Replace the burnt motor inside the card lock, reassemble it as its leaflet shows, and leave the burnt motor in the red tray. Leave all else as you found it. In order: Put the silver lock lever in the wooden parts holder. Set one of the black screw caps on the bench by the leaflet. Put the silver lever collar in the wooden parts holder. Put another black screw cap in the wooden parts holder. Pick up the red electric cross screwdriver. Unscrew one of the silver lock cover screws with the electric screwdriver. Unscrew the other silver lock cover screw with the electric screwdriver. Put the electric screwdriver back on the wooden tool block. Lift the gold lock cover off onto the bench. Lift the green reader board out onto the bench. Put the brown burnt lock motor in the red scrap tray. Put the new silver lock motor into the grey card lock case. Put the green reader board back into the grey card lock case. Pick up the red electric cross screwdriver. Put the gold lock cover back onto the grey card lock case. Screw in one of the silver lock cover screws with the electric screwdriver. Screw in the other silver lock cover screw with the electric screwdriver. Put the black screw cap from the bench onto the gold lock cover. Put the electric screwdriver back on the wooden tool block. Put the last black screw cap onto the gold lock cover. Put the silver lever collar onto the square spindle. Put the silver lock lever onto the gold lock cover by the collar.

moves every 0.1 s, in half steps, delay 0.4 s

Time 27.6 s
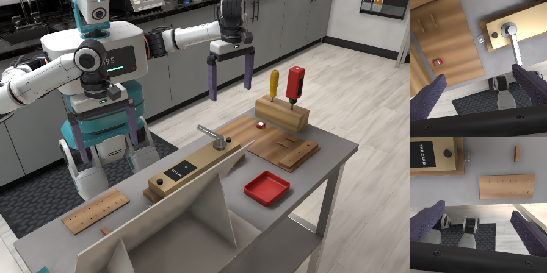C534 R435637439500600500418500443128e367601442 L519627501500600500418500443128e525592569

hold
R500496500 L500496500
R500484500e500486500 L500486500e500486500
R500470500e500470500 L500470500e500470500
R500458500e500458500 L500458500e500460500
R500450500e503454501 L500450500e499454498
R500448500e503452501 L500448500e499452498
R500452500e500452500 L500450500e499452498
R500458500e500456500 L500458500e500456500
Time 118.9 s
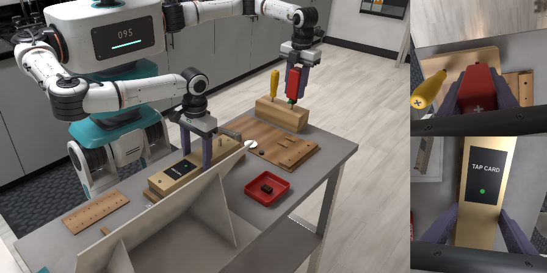C534 R492662456500600500429500571074e424589424 L577642526499600502571502429042e543578592

hold
R498502501500498500514
R498502501502498499511
hold
R500502500
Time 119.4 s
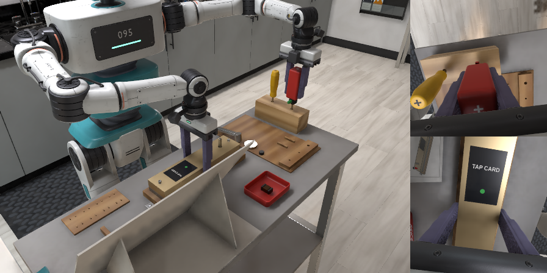C534 R492663456500600500430500571074e424589424 L577642526499600502571502429042e543578592

R500502500500500500500
hold
R501494502 L500494500
R500484500 L500482500
R498468501502500499500 L500462500
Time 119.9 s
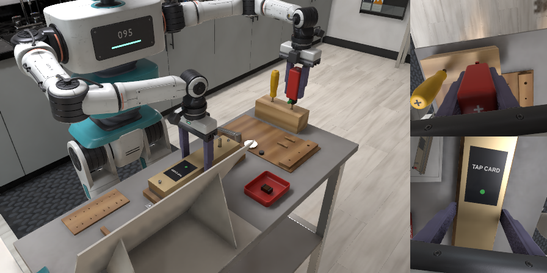C534 R492663456500600500429500571085e424590424 L577642526499600502571502429042e543578592

R493450498503500497500 L499438498
R487444499508500493460 L497418497e501474491
R473456497516500485460 L489414493500502500500e500468489
R462468495522500479460 L473426480500510500500e503476484
R457472493525500476500 L443456457500520500500e505486479
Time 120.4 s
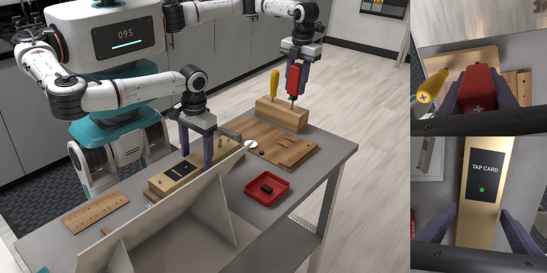C534 R491656456501600501429500570085e423587422 L577634526499600502571502429042e543577591

R457470495525500476500 L422478440500528500500e506486472
R458470497526500477460 L414488436500532500500
R460470496526500477460 L414488436500532500500
R459468494525500476476 L411488435499530503500
R457468495525500476500 L413486434499530503500
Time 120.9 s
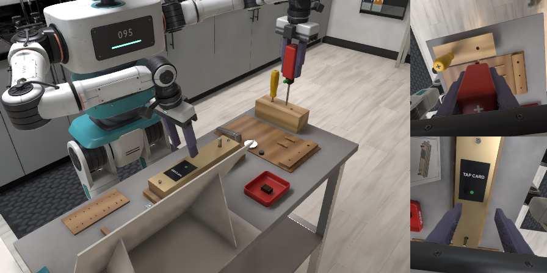C534 R482646455521596520429501571045e399589412 L566619518500600501560501420042e544571586

R457468495528498477500 L414486436500532500500
R457468495526498477500 L414488436500532500500e502478437
R457466493525500476500 L413490434498530501500e498476432
R459466494525500476500 L413494434498530501500e494478427
R462470495522500479500 L414500436498532501500
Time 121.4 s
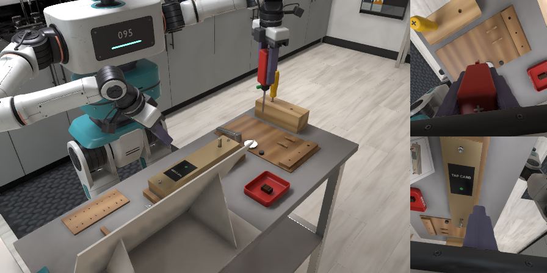C534 R471638453541581541429500571000e370594410 L542616501500600502534501406042e546567572

R468474495519500482500 L414506436498532501500
R480482497513500489500 L414510436500530500500
R489490498509500495500 L414510436500530500500
L416512436498532501500e471492417
L416512436498532501500e465494419
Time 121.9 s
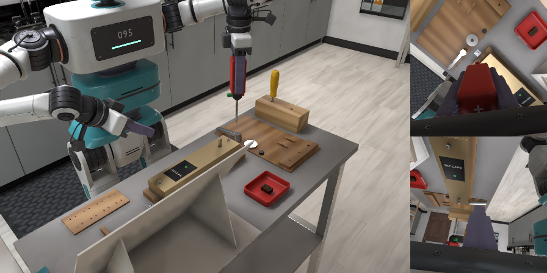C534 R460629452557561556429501571000e347595417 L519616483501600501505501400042e544562552

L414510436498530501500e458498417
L415510438498530501500e453498421
L422510442498528501500
L435508452498524501500
L456504468498516501500
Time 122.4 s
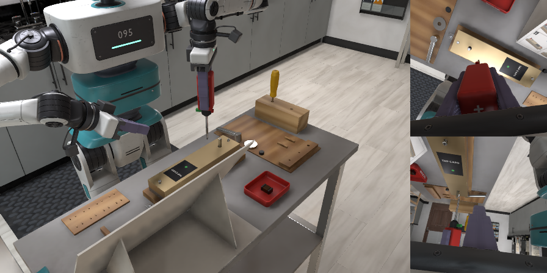C534 R459628451558557558430500571000e345595418 L495619465501600501476501403042e535561528

L476502481498508501500
L491500493
L499498498500502500500
hold
L500498500500500500500
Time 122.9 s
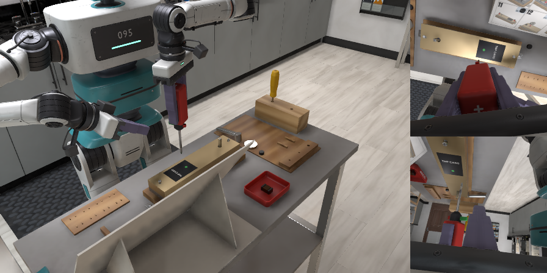C534 R458628451558557558429500571000e345595418 L480622454501600500458500409042e524561514

hold
hold
R498500501
R497500503
R499500503
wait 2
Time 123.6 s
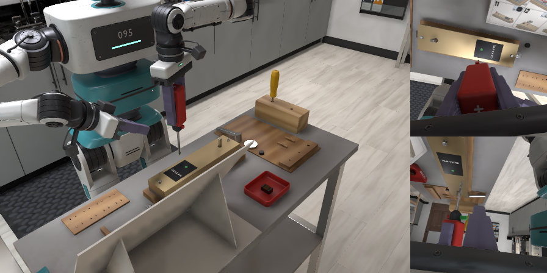C534 R458628451558557558429500571000e345595418 L480622454501600500457500410042e524561514

R507500506
R516500513
R530500527
R539500536
R541498536e547506484
R538498526499500498500e540502487
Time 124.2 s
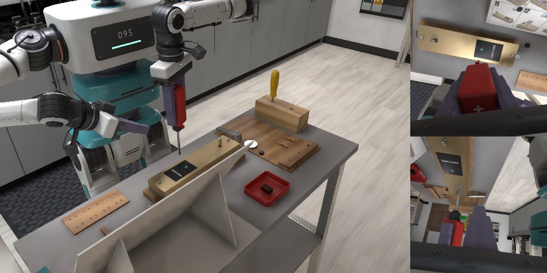C534 R459628452558557558429500571000e346596417 L480622454501600500457500409042e524561514

R530500510
R521500499500500500500
R517500494
R515500494
hold
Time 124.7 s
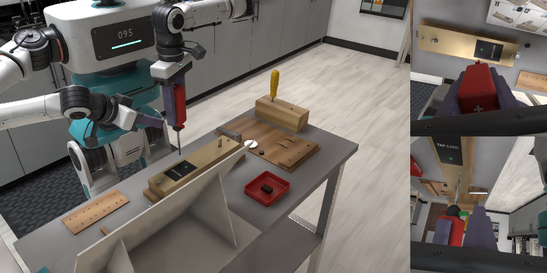C534 R469628460558557558429500571000e356598414 L480622454501600500457500409042e524561514

hold
hold
hold
R487500500
R472500500
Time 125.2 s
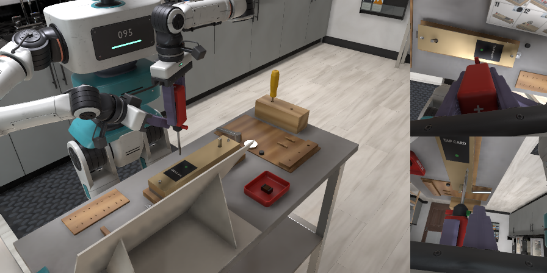C534 R473628459558558558429500570000e360598413 L480622454501600500457500410042e524561514

R454500481
R442502460498498501500 L497496499
R444508459494488500500 L494496489500504500500
R456514468485478499528 L487496477500510500500
R466518472481472501500 L477496457500520500500
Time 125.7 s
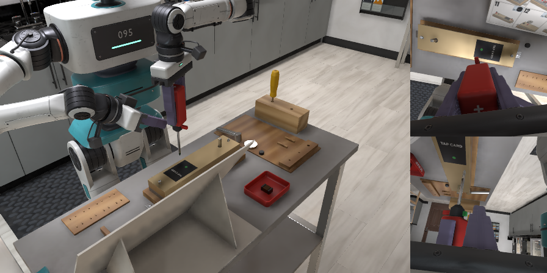C534 R467628457558557558429500571000e353597414 L480622454501600500457500409042e524561514

R470520473478472500500 L466492438500528500500
R471520475478470500500 L459492426498532501500
R469520475479470501500 L458494424497532499500
R471520475477472502500 L469502439497526499500
R470522473477472500500 L479512461497518499500
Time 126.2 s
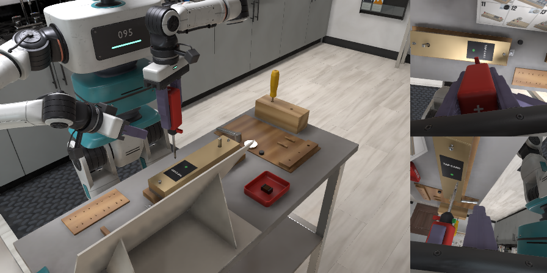C534 R456632448547565559417509556000e349596416 L475621445501600501445501416042e516561506

R470520473478470500500 L490520480
R470520473479470501500 L497522493498502501500
R472522472477472502500 L499514498
R472520472478472500500
R472520472478470500500 L501498502
